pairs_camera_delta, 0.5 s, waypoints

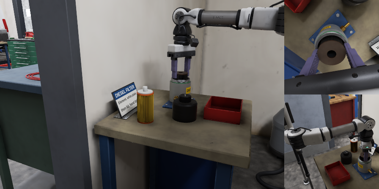R 157 -83 925, 1 96 29, -82 17 -55, 57. Base. Camera 324, -1 -96 -30

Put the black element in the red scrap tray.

position x=+0 y=-55 z=-17 rotation rx=+0.0 ry=-0.1 rz=-0.2 grip=-6 | base forward=+0 left=+0 turn_left=+0.0
